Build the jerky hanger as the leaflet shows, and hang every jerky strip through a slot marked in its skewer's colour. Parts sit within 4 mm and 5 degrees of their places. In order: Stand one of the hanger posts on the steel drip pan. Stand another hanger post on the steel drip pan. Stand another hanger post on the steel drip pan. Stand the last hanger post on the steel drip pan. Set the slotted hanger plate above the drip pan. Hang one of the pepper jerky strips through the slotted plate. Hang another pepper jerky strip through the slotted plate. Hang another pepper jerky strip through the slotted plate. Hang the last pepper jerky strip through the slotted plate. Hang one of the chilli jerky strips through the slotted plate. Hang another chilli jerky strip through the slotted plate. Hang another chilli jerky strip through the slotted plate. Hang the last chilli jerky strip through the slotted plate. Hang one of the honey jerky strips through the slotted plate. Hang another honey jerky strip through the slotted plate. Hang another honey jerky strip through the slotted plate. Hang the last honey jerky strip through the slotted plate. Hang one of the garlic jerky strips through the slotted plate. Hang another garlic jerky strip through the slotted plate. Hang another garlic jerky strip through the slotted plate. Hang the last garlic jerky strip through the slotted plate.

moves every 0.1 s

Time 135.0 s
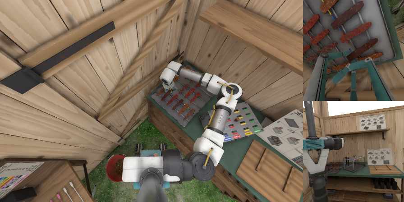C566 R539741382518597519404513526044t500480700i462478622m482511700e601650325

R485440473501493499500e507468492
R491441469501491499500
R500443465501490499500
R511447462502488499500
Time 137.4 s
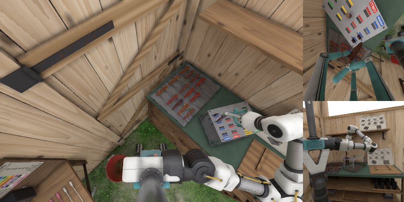C566 R609676304492590543421521442044t500480700i462478622m482511700e640671216

R533513468502491499500e470509434
R524516478501494499500e473503446
R514515487501496499500e478498459
R506512494e485495474
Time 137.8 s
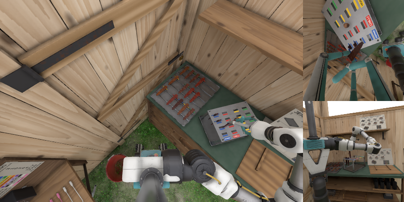C565 R617681297489589544426522436044t500480700i462478622m482511700e631672197

R502507498e491496484
R500503500e495497492
R499501501
hold
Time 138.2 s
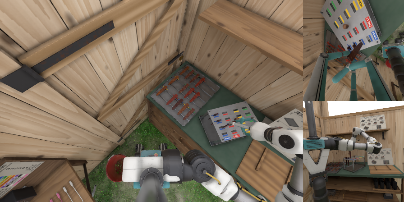C566 R618683296489589544427523436044t500480700i462478622m482511700e629671193

hold
hold
hold
hold
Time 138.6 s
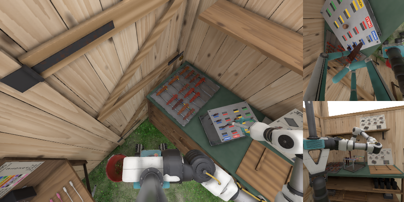C566 R618683296489589544426523436044t500480700i462478622m482511700e629671193

hold
R498499502
hold
hold
hold
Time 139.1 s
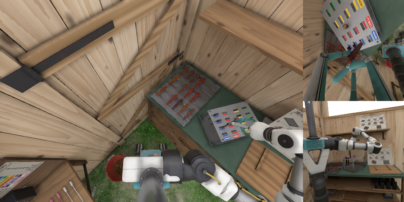C566 R618683297489589544426523436044t500480700i462478622m482511700e629671193

hold
R499499501
R499500502
R498501502
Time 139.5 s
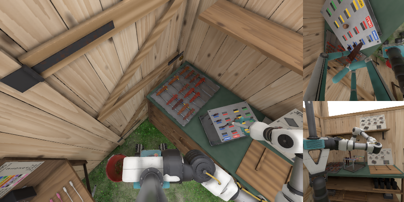C566 R618683297489589544426523436044t500480700i462478622m482511700e630671193

R498502503500501500500
R497503503
R498504503
R498505503
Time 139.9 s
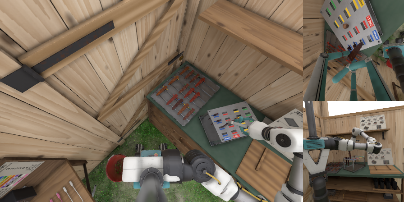C566 R618685298490589544426523437044t500480700i462478622m482511700e629671193

R498507503
R498508502
R498507501
R498505500
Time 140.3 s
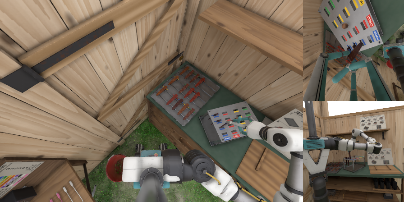C566 R617687298490589544426523437044t500480700i462478622m482511700e629671192

hold
hold
hold
R499508500
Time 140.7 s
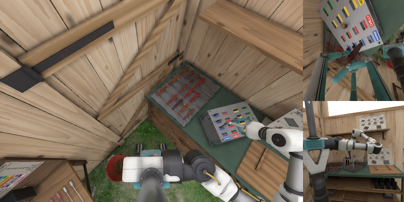C566 R617688298490589544426523437044t500480700i462478622m482511700e628672192

R499520500498501499500e495507495
R499533500496501499500
R499541500494500499500
R499544499494500499500e493503493
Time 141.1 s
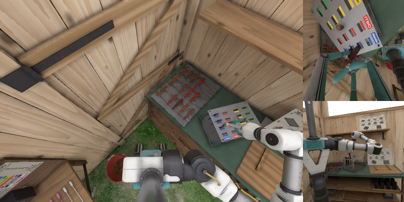C566 R618697298491591541426521436044t500480700i462478622m482511700e627672190

R500543499495500499500e493503493
R500536498497500499500e492506493
R500528499e492506492
R499517499
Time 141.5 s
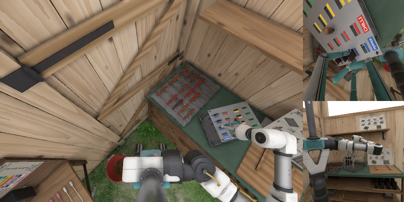C566 R618711297491593537426518435044t500480700i462478622m482511700e625674187

hold
hold
hold
hold
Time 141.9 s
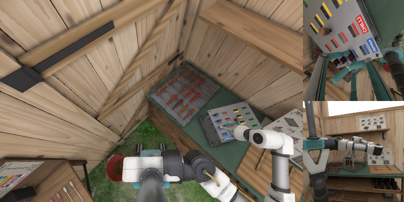C566 R618713297491593537426519435044t500480700i462478622m482511700e624675186

Rt500499500m498501500
hold
hold
Rt500499500m498501500
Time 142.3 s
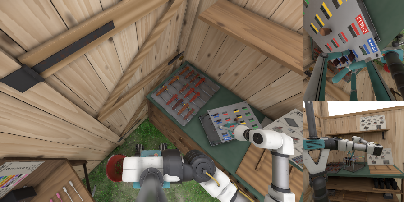C566 R618713297491593537426519435047t500479700i462478622m480512700e624675186

Rt500498500
hold
hold
Rt500499499m499500499
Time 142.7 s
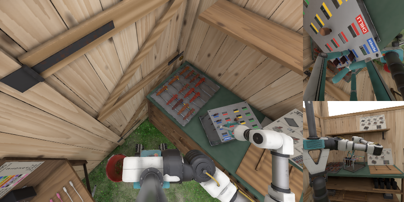C566 R618713297491593537426519435049t500477700i462478622m478513701e624675186

hold
Rt500498500
Rt500497500
hold
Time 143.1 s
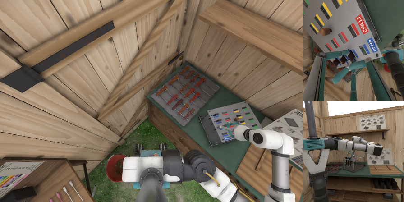C566 R618713297491593537426519435052t500474699i462478622m477513700e624675186

Rt500499500
hold
R499497500
R498494500
R497489502499502500500
R494482505499504500500
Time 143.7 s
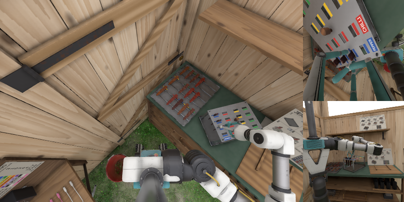C565 R618712297491593537426519436052t500473699i462478622m477513700e624674187

R489476512499506500500e516490519
R482472520499509500500e523486530
R474474530498512500500e531480542
R467479540498515501500e535474557
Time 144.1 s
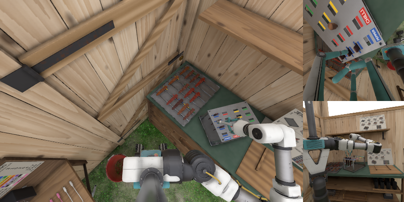C565 R613704303495593536420518443052t500473699i462478622m477513700e631669196

R461486547498517501500e536472570
R457492551498518501500e534473580
R455497552498519501500
R454501552498519501500
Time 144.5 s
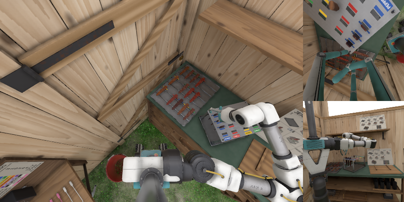C566 R601700318501594533410516460052t500473699i462478622m477513700e643659222

R454506552498519501500
R454512550498519501500
R455520548498519501500
R457526545498519501500
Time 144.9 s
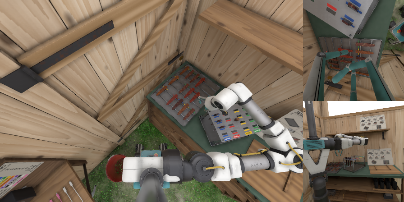C566 R586704334508595529403514480052t500473699i462478622m477513700e645652256

R459533541499518501500e482495574
R461538538499518501500e480498567
R463541536499517501500e477503561
R465544534499517501500e475507557
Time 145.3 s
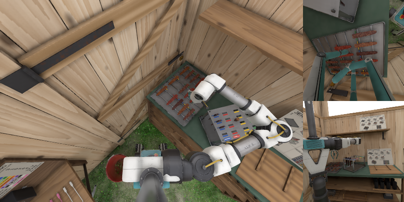C566 R574717348513596525401513501052t500473699i462478622m477513700e638651282

R467546533499516501500
R471548531499515501500
R478547527499513500500
R484547522499511500500
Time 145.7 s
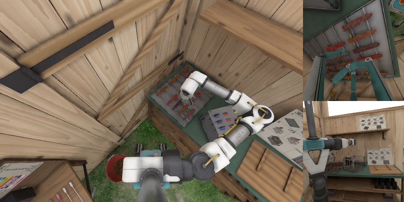C566 R565733358516597520403513518052t500473699i462478622m477513700e629655299

R491542517499509500500
R496536512500507501500
R499526508500505501500
R501517504
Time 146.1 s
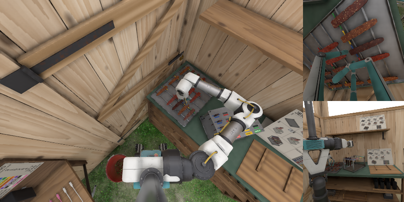C566 R563746363518597517405513527052t500473699i462478622m477513700e624661304

R500509501
hold
hold
R499499499
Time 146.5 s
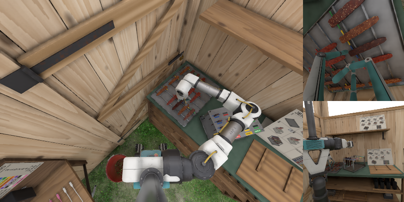C566 R563748363518597517405513528052t500473699i462478622m477513700e624662305

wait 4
R499499498
hold
hold
hold
R499505498501500500500
R499512497e501502498
R500516497
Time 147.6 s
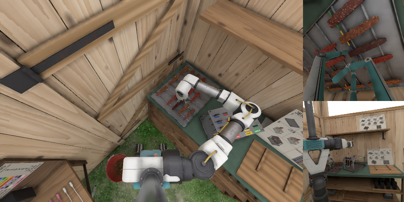C566 R563750363518597517405512528052t500473699i462478622m477513700e624662304

R499515498
R499510499
R499505500
hold
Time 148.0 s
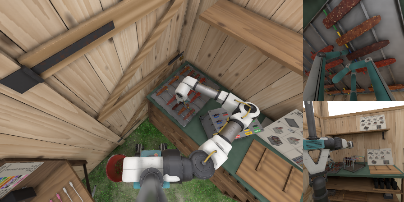C566 R563755363518597518405512528052t500473699i462478622m477513700e624664305

R499500499
hold
hold
Rt500501500m501499500
hold
hold
Rt500501500m502499500
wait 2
Rt500501500m502499500
hold
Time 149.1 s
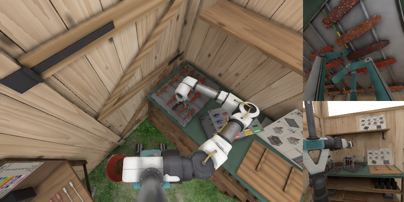C566 R563755363518597518405512528048t500475699i462478622m480511699e624664305

hold
Rt500501500m502499500
hold
Rm502499500
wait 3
Rm502498500
hold
Rt500501501
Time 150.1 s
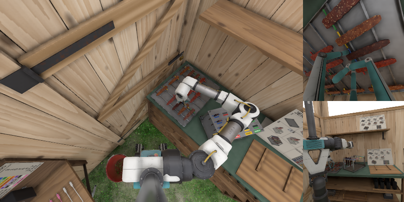C566 R563755363518597518405512528046t500476699i462478622m483510700e624664305

Rm502498499
R499497499m503497499
R499495498t500503499
R497489497t500504499
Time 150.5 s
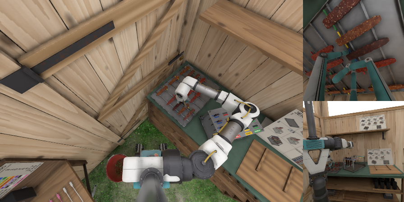C566 R563755363518597518405512528045t500477700i462478622m483510700e624664305

R495480495501500499500
R492468493501499499500
R489457489501498499500
R486449485500497499500
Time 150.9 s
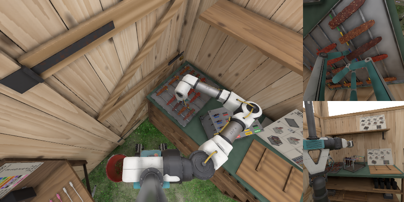C566 R561744361518597519405513527045t500477700i462478622m483510700e624661304

R484443480500495499500e503477498
R484441476501494499500
R487440472501492499500
R494441469502490499500
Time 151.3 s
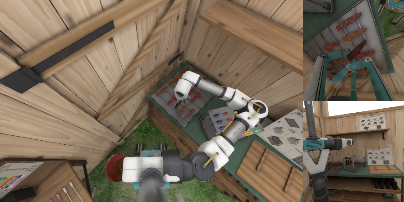C566 R557724353517596522403513520044t500478700i462478622m484510700e625653304

R503443467502489499500
R512445465502487499500
R521448464502486499500
R527450463502485499500
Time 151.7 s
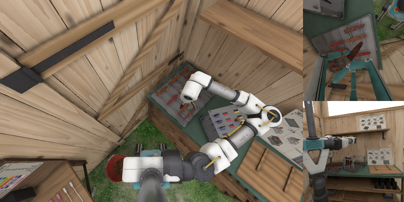C566 R561706342514595527401513505044t500478700i462478622m484510700e632647294

R531452463502485499500
R533453463503485499500
R535453464503485498500
R536455463503485498500
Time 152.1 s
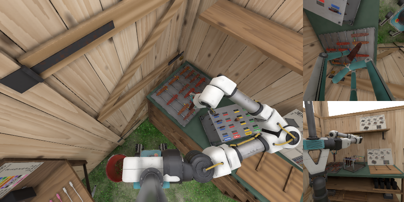C566 R572691331510594533402514488044t500478700i462478622m484510700e641646274

R537458462502485498500
R539463460502484498500
R541468458503484498500
R544474455503484499500
